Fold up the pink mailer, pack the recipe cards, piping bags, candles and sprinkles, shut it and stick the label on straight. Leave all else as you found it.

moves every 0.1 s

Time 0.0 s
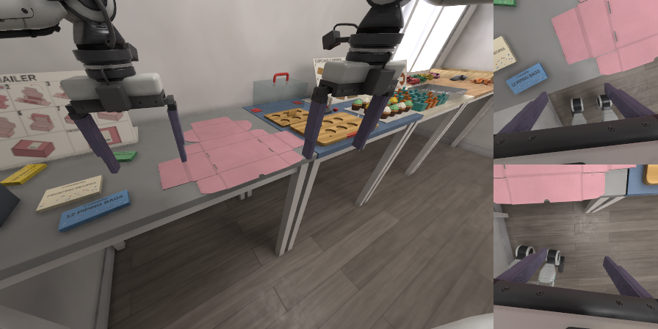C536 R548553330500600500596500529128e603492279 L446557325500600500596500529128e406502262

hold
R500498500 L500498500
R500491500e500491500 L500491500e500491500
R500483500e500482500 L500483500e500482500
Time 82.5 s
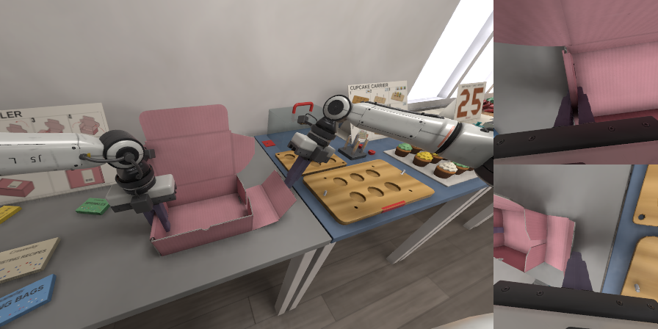C536 R528596345457589486586545526000e608540300 L440610318500600501596500529009e395517263

R471469492496500512500
R470473491497500510513e495496504
R470480491e492493506
R470485492499500502528e489493508
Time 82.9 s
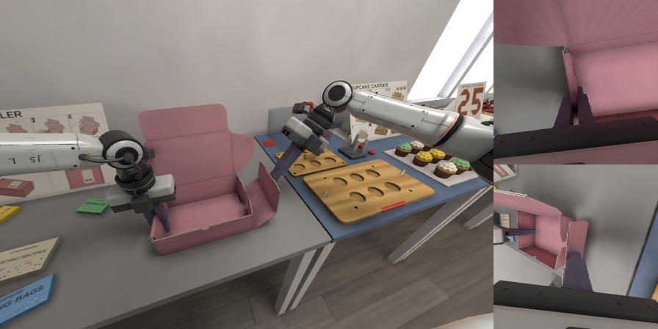C536 R517584342446582483579557524000e606538301 L440610318500600501596500529009e394517263

R469492491
R469497491500500500519
R468502491
R469507491500500500520
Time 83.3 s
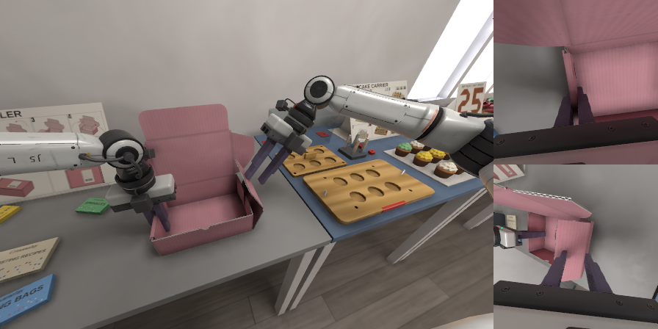C536 R502581338446582483579557524040e599536306 L440610318500600501596500529009e395517263

R482520495
R495530499
R495529499e499508501
R489524497e493504504
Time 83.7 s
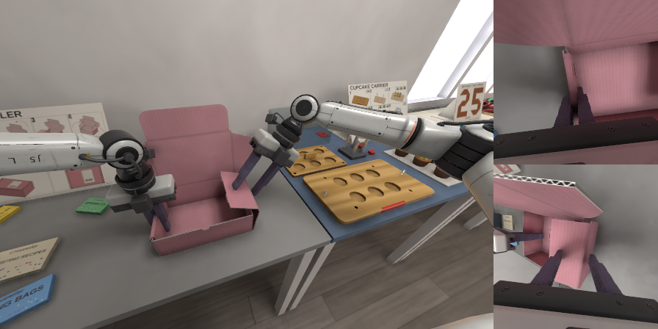C536 R497590336445582483578557524060e597540308 L440610318500600501596500529009e394517263

R487517496502500495500
R489511497503500490496
R493509498504500485500
R498511500506500482491
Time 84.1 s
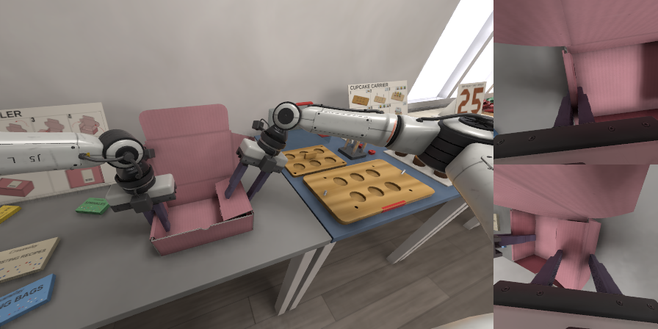C536 R491596334457589486585545526058e589537312 L440610318500600501596500529009e395517263

R499513500506500481500
R499516500506500480493
R500517500505499481495
R500516500505499483496
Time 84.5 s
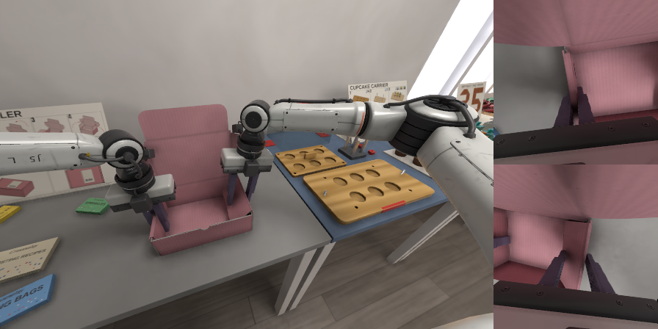C536 R492602335485599495595516529045e574531316 L439610318500600501596500529009e395517263

R501513500504500487497e474492503
R503510501503500491460
R505505502501500495460
R506502503500500499460
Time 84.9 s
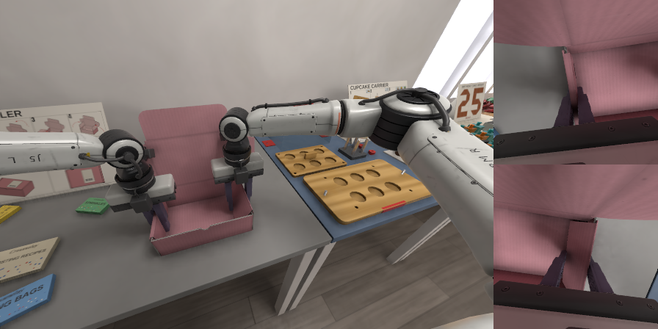C536 R493605335500600500596500529042e565529317 L440610318500600501596500529009e395517263

R508500503500500500460
R504500501
R501499500
R502499501
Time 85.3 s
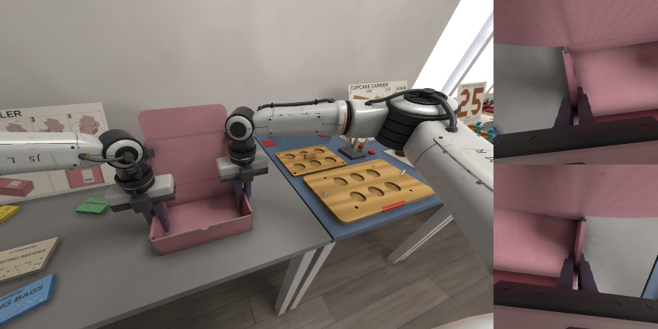C536 R496605336500600499596500529009e568529317 L439610318499600501596500529009e395517263

R502498501
R501498501
hold
hold
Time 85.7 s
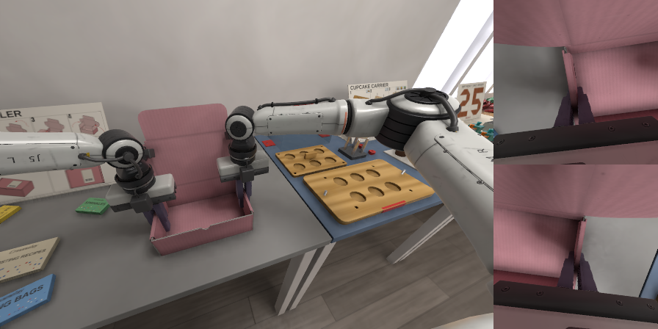C536 R497605336501600500596499529008e568529317 L440610318500600501596500529009e395517263

hold
R500500501 L500504499499500500517
R500501501
hold
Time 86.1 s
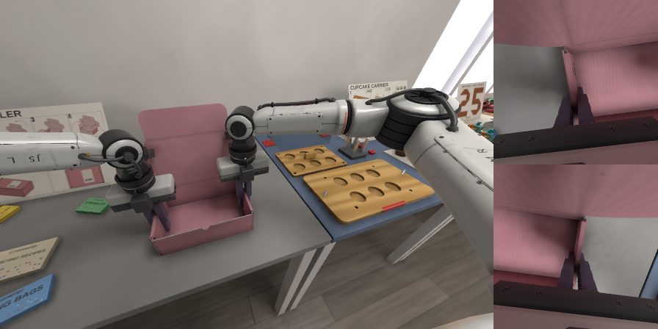C536 R497605336501600499596499529008e568529317 L440610318500600501596500529009e395517262

L500500499
L500477500
R500500499 L500453500
L500446499e502476489
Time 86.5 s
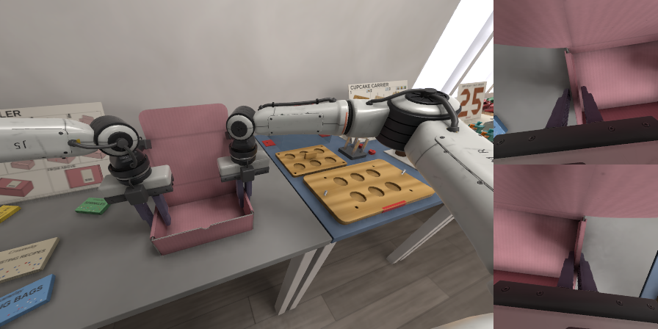C536 R497605336501600499596500529008e569529316 L440600317500600500596500529026e394514260

L503452499502501500500e502477489
L521469495512503499500e495479482
L540485489524505497474e490480475
L551491486531506496500e493479475
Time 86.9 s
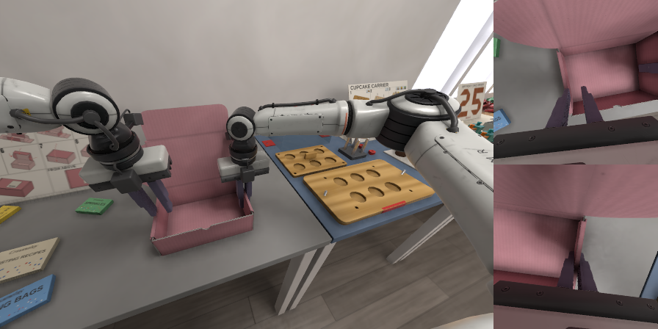C536 R497606336500600499596500529008e569529316 L449586315502598520597493524026e393504252

L555490485533507495500
L555491488532508495500
R500500500500500500509 L554493492530508495500
L555496503528507495500
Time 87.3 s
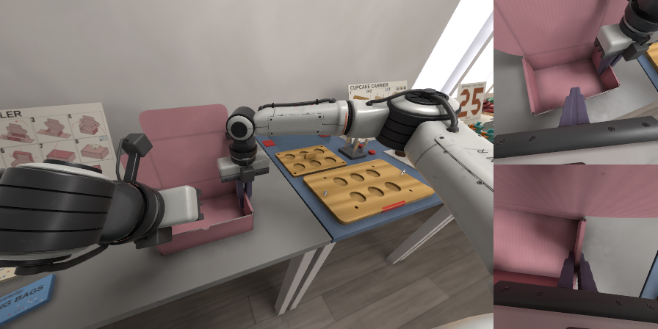C536 R497605336501600499596500529008e568529317 L472582310513577562598479506000e399496251

L557499517527506494500
L556504528521505495500
L550510535514504496500
L533513528508502498500
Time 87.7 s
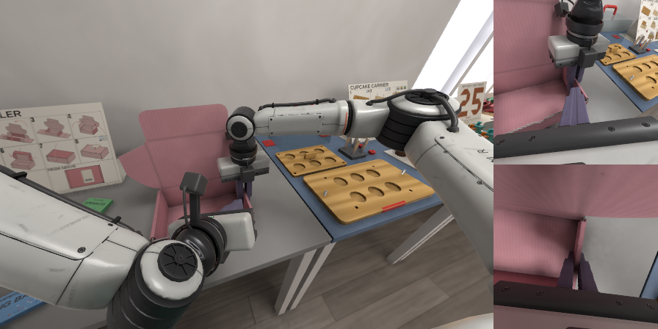C536 R497606336500600499596500529009e568529316 L496584320523553581596473491000e419506271

R500502500 L513512514
R500503500 L501510505
R500506500 L498509502
R500509500 L498510501
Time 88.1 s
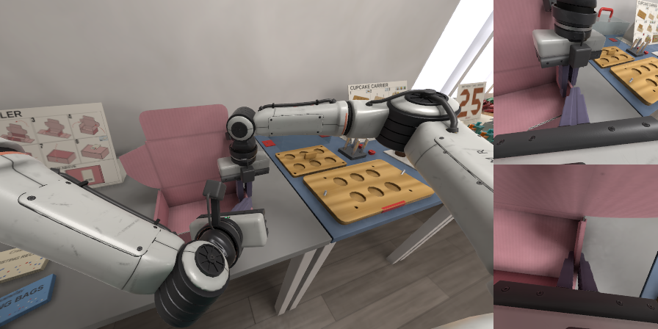C536 R497606336500600499596500529009e569529317 L500588324524550583596473489000e422512275

R500511500 L499514500
R500512500 L500516500
R500512499 L500518501
R499513499 L500517501
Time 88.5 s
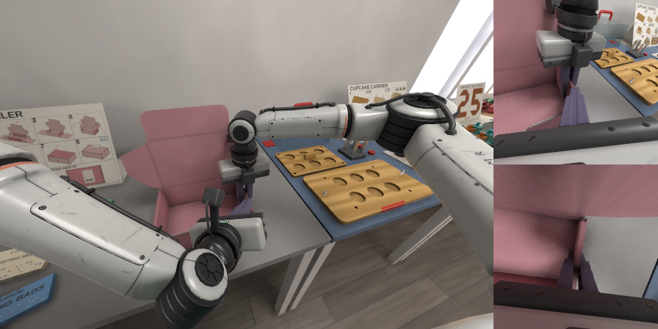C536 R497608337500600500596500529010e569531317 L500589324524548584595472489000e423514277

R499513499 L500517501
R499512499 L500518501
hold
R499510499499500499506
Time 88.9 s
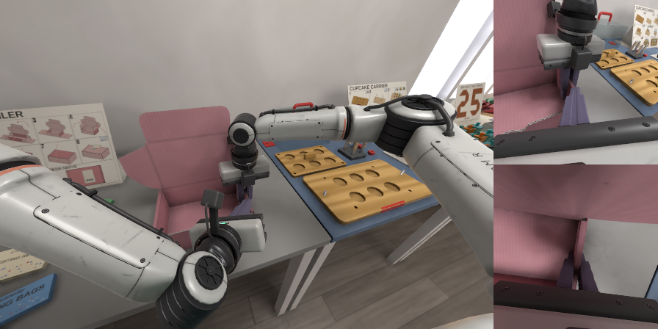C536 R497609337500600500596500529010e569531318 L500589324524547585595472489000e423515277

hold
hold
hold
hold
L501512501
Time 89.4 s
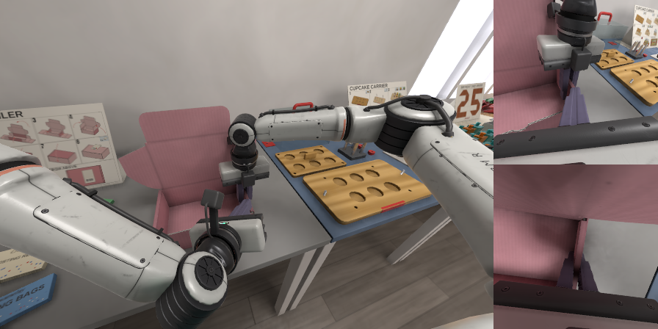C536 R497609337500600500596500529009e569531318 L500589324524547585595472489000e423515277

L501506501
L501498501
R500507500499500499517 L497490498e496484492
R500506500 L480481484496499501500
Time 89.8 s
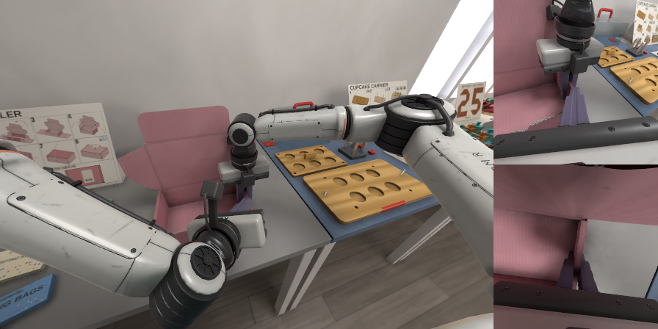C536 R497609336500600500596500529013e569531317 L498586322523551583596473490000e422511274

R500505500 L459479470492497502500
R499501499500500500500 L444486467486495503500
R499495499 L437495472480493505500e451470446
R500481500 L442499486475491506500e462482453
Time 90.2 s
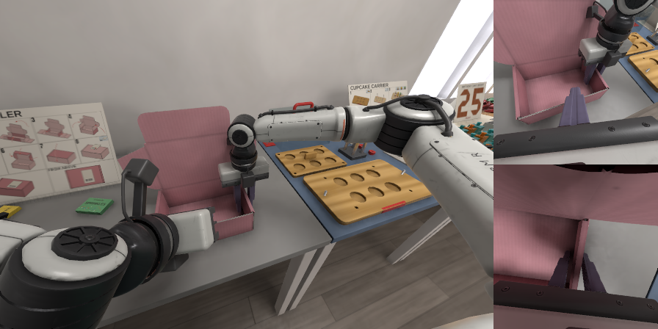C536 R497609336500600500596500529026e569531317 L474581309513570570598478504000e402498256

R500465501 L451500498472489507500e470504476
R500457501 L452501504469488507500e481514494
R500453500 L447502505465487508500e494511505
R500463500 L458500504472491506500e503506509
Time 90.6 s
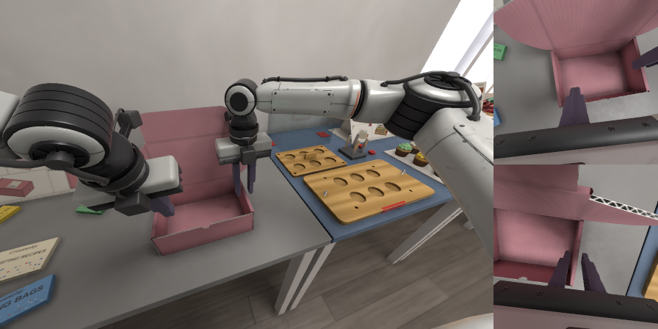C536 R497589336500600500596500529026e569523315 L452581311495595531596496528000e393501250

R500483500 L481499501486496503500e504503506
hold
hold
hold
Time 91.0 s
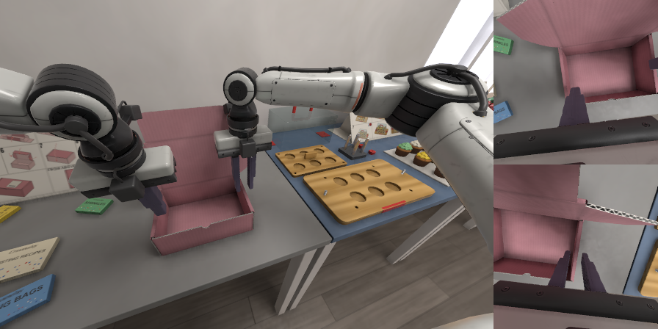C536 R497587336500600500596500529026e569521315 L449580311492597524596500529000e394501252

hold
hold
R500501500
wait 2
R500494500 L500494500
R502486499 L498486500500499500540
